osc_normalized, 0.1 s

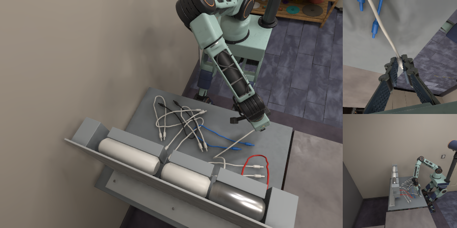R 398 245 81, -26 26 -93, -72 -69 1, 12. Base. Camera 858 149 948, -38 -30 -87, -40 90 -14

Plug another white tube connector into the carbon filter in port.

[0.058, -0.081, 0.071, -0.052, 0.005, -0.148, 1.00, 0.000, 0.000, 0.000]
